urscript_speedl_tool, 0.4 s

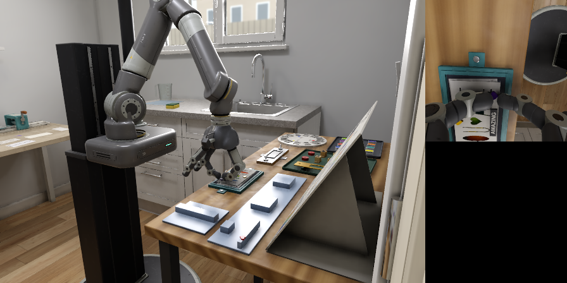R 19 357 880, -1 100 0, -85 -1 52, 5, tips 0 -16 158, 30 116 164, 0 11 160, -30 115 165. Camera 379, -1 26 97, 100 2 0

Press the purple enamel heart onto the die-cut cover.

speedl(in_tool([0.001, -0.017, -0.014, 0.05, 0.00, 0.00]), a=5)
rq_move(233)
set_thumb([0.000, -0.006, 0.001])
set_index([0.000, 0.013, -0.011])
set_middle([0.000, 0.014, 0.000])
set_ring([0.000, 0.010, -0.008])
